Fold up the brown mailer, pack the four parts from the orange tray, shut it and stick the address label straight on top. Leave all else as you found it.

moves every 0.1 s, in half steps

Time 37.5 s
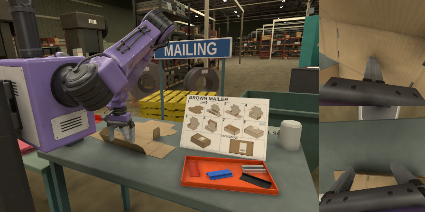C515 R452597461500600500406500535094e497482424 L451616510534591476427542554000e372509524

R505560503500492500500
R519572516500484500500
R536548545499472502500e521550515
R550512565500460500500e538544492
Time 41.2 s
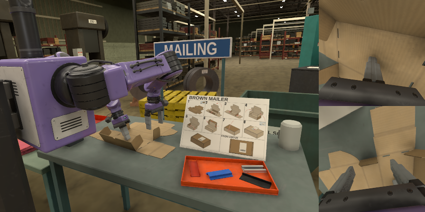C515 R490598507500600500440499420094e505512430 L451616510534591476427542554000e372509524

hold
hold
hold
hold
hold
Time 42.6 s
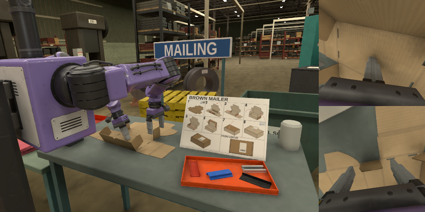C515 R491606508500600500441500419094e503517432 L451616510534591476427542554000e372509524

R493540496
R491504491
R488476487496500503500
R487464485493500505500
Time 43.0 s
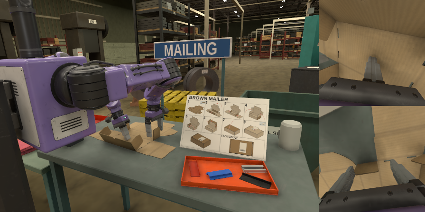C515 R489607506500600500442500419094e504518432 L451616510534591476427542554000e372509524

R486464484489500508500
R481464479487500509500
R474466471484500510500
R467470463481500511500
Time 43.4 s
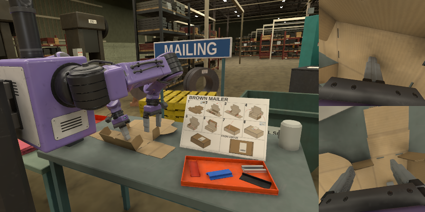C515 R486599502495600494441492419094e505514430 L451616510534591476427542554000e372509524

R462476454479500514500e508486488
R457484447479500514500e511492487
R453496443479500514500e513496484
R450510439482498513500e512498486
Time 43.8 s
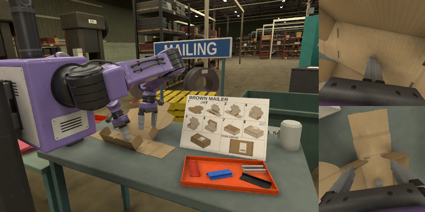C515 R479594493489598485442482421094e507510428 L451616510534591476427542554000e372509524

R452526440483498512500e511506487
R457536443486498511500e512516490
R471538461487500509500e507518495
hold
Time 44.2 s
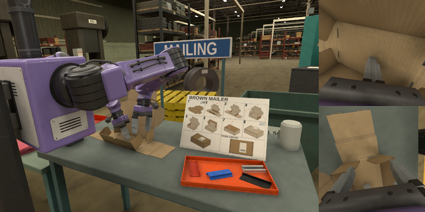C515 R472596484486597481443476421092e509510425 L451616510535591476427542554000e372509524

R499524497
hold
hold
R510528512503500499500
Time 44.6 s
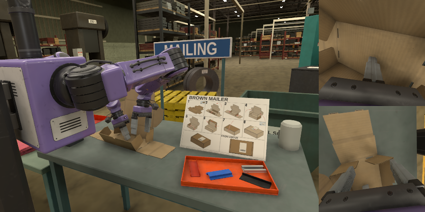C515 R472597484485597480443475422092e509510425 L451616510535591476427542554000e372509524

R515536519510500494500
R518536522511500492500
R521536521504500496484
R522538522502500496500
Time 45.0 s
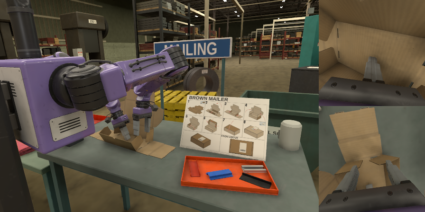C515 R473598486491599488441485421072e509509424 L451616510535591477427542554000e372509524

R518532522507500495489
R521536521516500486500
R515534519524498483490 L493518505499502506500
R513536515518498487500 L489482508506502514500
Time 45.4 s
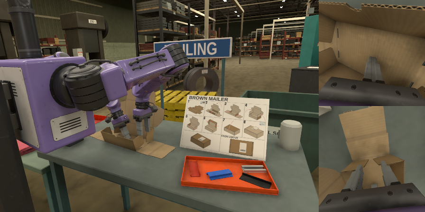C515 R475599489500600500440500420047e510507424 L451616510534591476427542554000e372509524

R507530508510498494491e504510496 L481438511513502522500e516416477
L471402512519500530500e514382462
L466388514521500530540e504380457
L449410526521500530540e496400458
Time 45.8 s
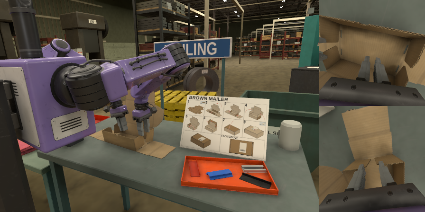C515 R476600489502600503441504420037e510507423 L446601511520597486422524557030e374493519

L434440543521502530540e490424466
L416474561521500530516e486448475
L410494569519500530500e488464483
L433504554513500522500e494480490
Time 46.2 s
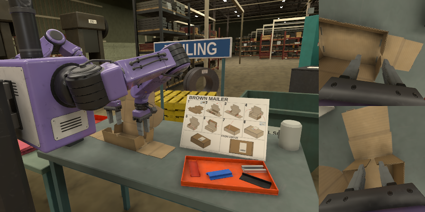C515 R476600489502600503441503420037e510507423 L432595520504600498419504559056e372482514

Le498490495
L492504512
hold
hold
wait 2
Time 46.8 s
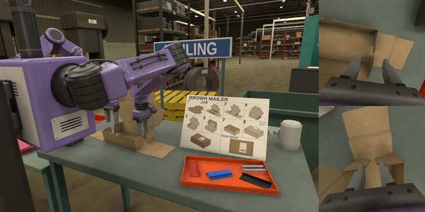C515 R476600489502600503441503420037e510507423 L429595522500600500419500559056e372481513

L504504504
L504506506
hold
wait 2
R504528502504500497500
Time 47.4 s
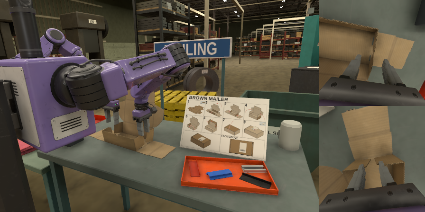C515 R476600489502600503441503420037e510507423 L429596523500600500419500559056e372481514

R505532503511500492483
R505536503515500487500
R504534502515500487500
R504526502511500492500
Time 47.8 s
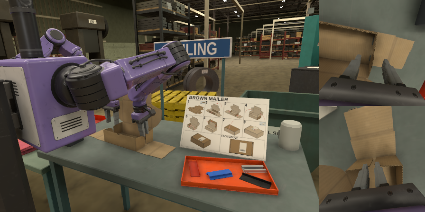C515 R476602490507599510441513420018e510505422 L429596523500600500419500559056e372481514

hold
hold
hold
hold
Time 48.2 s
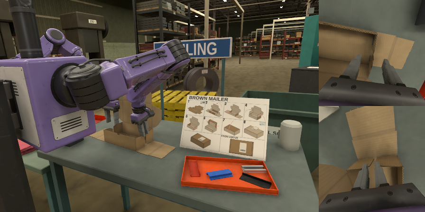C515 R476602490511598515441518421019e510504422 L429596523500600500419500559056e372481514

hold
R503528499487498509500
R503530499476498517494
R501530498469498522500e500546513
R502530501468500524500e496546516
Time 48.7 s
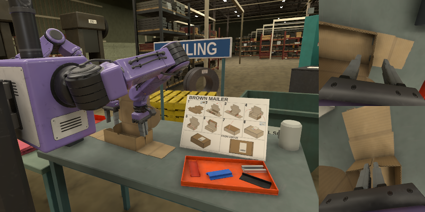C515 R476602489504600504441506419011e510507423 L429596523500600500419500559056e372481514

R504528502478500518500
hold
hold
hold
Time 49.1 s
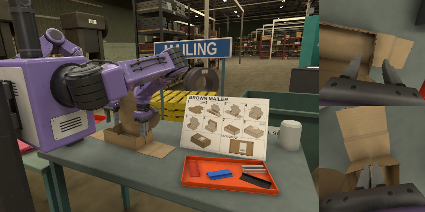C515 R475603489496600495441493419010e509510425 L429596523500600500419500559056e372481514

hold
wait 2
L503534504
L503566504500500500500
L503592504e539550515
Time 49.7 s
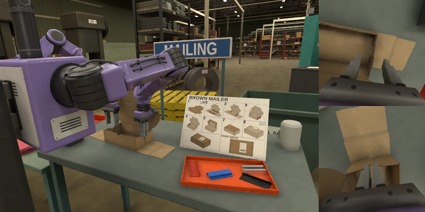C515 R475603489496600495441494419010e509510425 L429600522500600500419500559056e374483514

L504590504e538552514
L503564504e526538511
L503534504
hold
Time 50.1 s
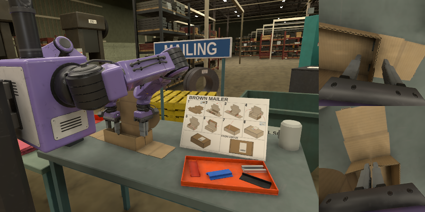C515 R475603489496600495441493419010e509510425 L429612522500600500419500559056e379490516

hold
hold
L503504504500500500460
L503504504500500500460
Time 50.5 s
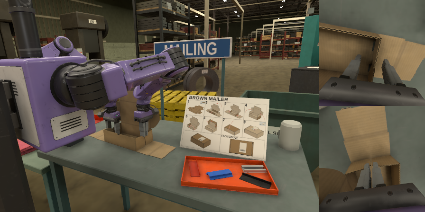C515 R475603489496600495441493419010e509510425 L429612522500600500419500559042e379490516

L503504504499500502460
L504502504499500502473
hold
hold
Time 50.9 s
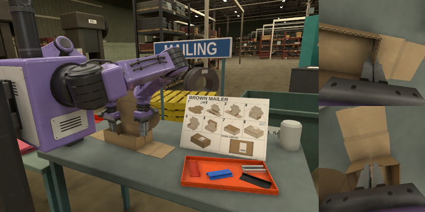C515 R475603489496600495441493419010e509510425 L429612522500600500419500559006e379490516

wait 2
R504518506
R498508508
R498490508499508502500
R503472504498522508500
R513460497498536513500e520486470
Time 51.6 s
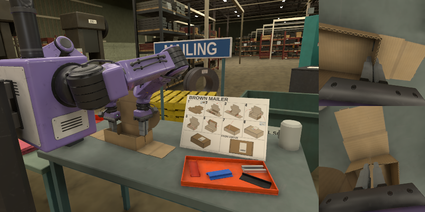C515 R475601490495600494438492422013e509508425 L430612523500600500419500559006e379490516

R525456486498544517500e529486456
R533470474498546517500e533492447
R542484470498548517500
R548498466496548516487
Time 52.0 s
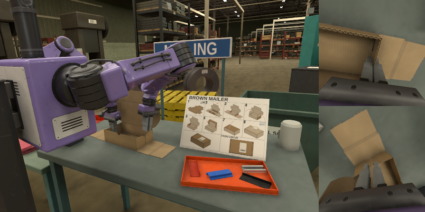C515 R480595486484599496420485441013e514506416 L430612523500600500419500559006e379490516

R551504465496546516500
R553508462496546516500
R553508462498546517500
R553508462496546516500e527518433
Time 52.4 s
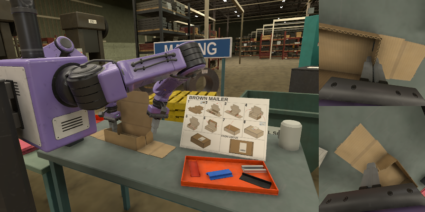C515 R489596480474596501409476466000e520507405 L430612523500600500419500559006e379490516

R553508462496546516500e524518429
R553508462496546516500
R554508460498546517500
R553508462498546517500
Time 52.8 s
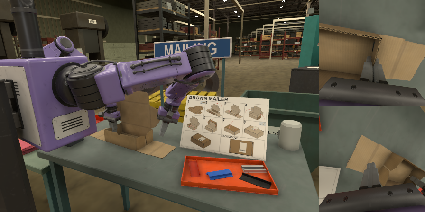C515 R497597474466594507406467489000e523509393 L430612523500600500419500559006e379490516

R553508462496546516500
R551510465496546516500 L499504502497500496500
R548512466496546516500 L499502502493500492500
R538522472496546516500 L496502503489500486500
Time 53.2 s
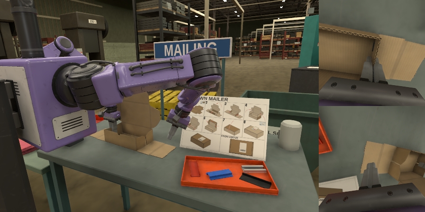C515 R506598467460590516411458516000e525511382 L430612523501600500419501559006e378490517

R528532480496546516500 L496502503487500482500
R514546489496546516500 L496502504487500482500
R504554497499546515500e502532483 L496504504487500485500
R483550512502538519500 L496504503492500489500
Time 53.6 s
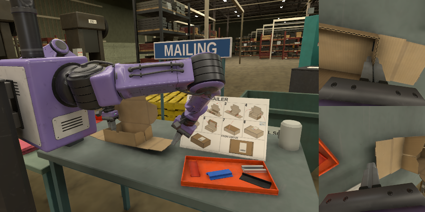C515 R511605464457586527425449543000e525515378 L429612523511599492420514559006e369493520

R459530529509522522500
R446504540516510526500 L502502501500500500500
R451486536520502528500 L503502499504500504500
R464474527518500522513 L503504499508500511500
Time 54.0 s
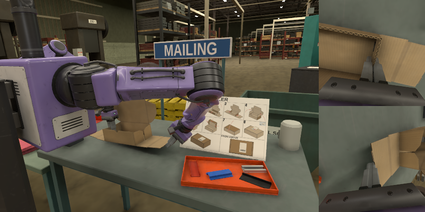C515 R504608469450579536436439547000e525520378 L429611524513599491420515559006e368493521

R474470521514500516500 L504504496511500514500
R477468520507500508526 L504510496510500516500
R475470519 L503522495509500518500
R461470529501500503526 L503526495506500514500
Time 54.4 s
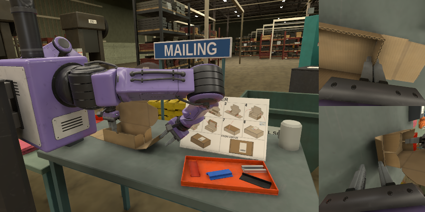C515 R500603472443571542443430542034e525521378 L429612524505600498420505559006e377490517

R444474541
R427480555500498500496e500490545 L499526497
R419490564e497494564
R419498563
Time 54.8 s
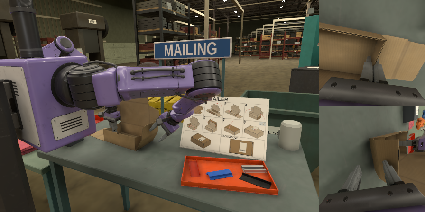C515 R488598480443571542442429541057e525519385 L430612523501600501420500559006e379490516

R428500558
R438500552500500500505
R440498548
R450502542494500495500
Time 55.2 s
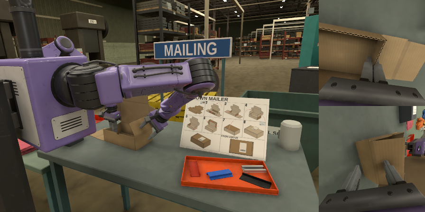C515 R476598488443571542442430542061e524517395 L430612523500600500420500560006e380490516

R464514531487500482500
R481526520477500470500
R492534512473500464500e452424590
R499534506472500462500e444430590
